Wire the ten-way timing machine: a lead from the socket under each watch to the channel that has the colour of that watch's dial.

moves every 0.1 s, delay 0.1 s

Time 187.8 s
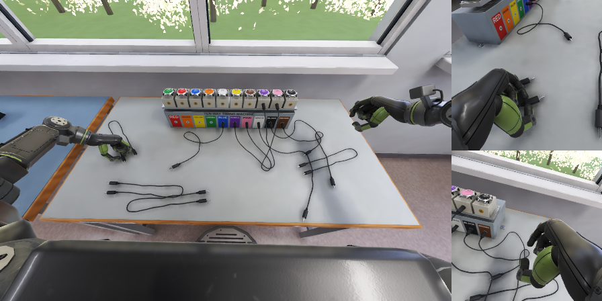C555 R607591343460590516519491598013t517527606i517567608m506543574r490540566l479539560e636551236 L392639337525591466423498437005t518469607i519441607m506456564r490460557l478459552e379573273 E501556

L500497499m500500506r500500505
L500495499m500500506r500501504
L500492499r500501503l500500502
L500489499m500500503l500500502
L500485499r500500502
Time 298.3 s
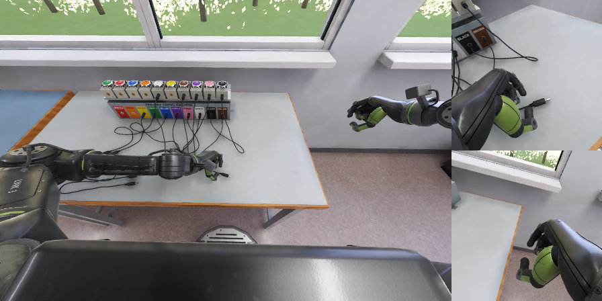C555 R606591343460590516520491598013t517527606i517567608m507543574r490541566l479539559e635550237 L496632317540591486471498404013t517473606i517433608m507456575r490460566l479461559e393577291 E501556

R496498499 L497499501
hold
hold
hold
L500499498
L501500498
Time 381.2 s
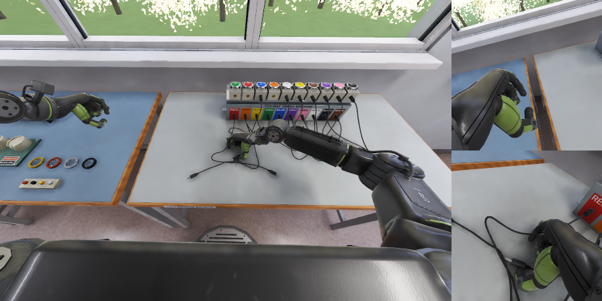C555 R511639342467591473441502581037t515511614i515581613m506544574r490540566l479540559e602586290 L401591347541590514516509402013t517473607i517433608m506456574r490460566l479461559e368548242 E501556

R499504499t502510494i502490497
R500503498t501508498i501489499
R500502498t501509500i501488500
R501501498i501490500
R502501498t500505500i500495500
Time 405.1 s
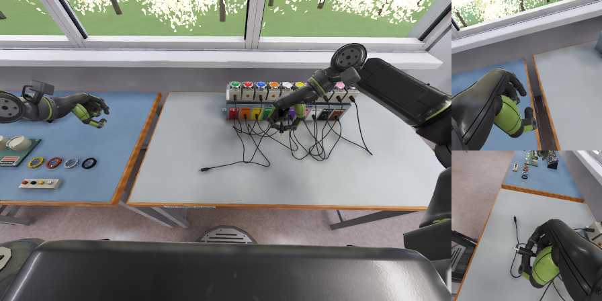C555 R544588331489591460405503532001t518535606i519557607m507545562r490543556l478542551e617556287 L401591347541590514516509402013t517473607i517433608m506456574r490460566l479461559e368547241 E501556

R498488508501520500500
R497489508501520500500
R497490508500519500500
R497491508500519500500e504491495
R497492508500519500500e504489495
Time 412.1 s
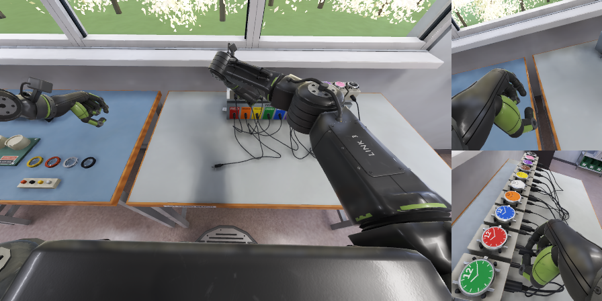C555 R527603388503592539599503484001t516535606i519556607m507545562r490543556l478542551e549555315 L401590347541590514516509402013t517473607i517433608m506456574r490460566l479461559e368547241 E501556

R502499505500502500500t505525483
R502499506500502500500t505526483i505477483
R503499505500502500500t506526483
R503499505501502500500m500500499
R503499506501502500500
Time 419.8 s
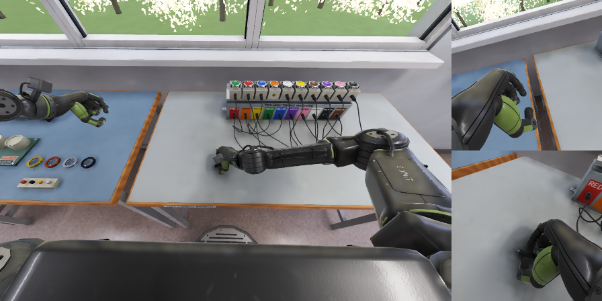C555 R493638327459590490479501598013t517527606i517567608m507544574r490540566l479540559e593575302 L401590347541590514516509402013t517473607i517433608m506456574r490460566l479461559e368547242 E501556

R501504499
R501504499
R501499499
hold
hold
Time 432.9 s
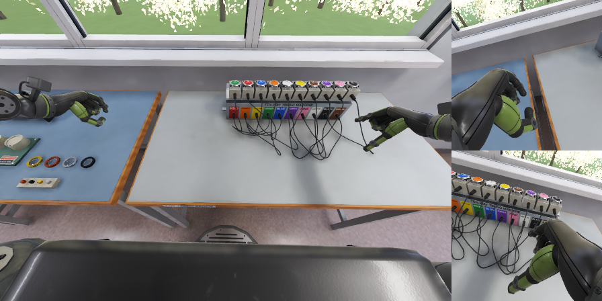C555 R611590330460590517520491598070t515488623i515601625m506544574r490540566l479539559e634550223 L401589348541590514516509402013t517473607i517433608m506456574r490460566l479461559e367547242 E501556

hold
hold
hold
hold
hold
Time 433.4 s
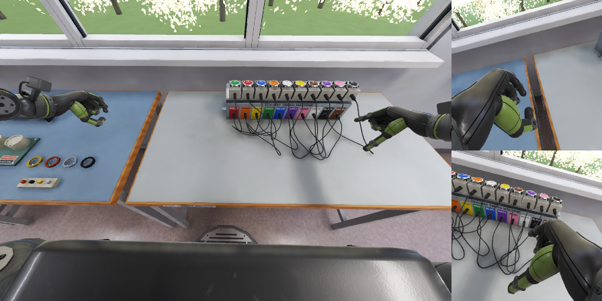C555 R611590331460590517520491598070t515488623i515601625m506544574r490540566l479539559e634550223 L401589348541590514516509402013t517473607i517433608m506456574r490460566l479461559e367547242 E501556

hold
hold
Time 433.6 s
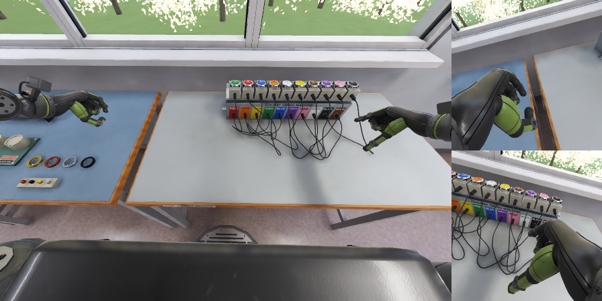C555 R611590331460590516520491598070t515488623i515601625m506544574r490540566l479539559e635550223 L401589348541590514516509402013t517473607i517433608m506456574r490460566l479461559e367547242 E501556

hold
hold
hold
hold
hold
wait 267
done
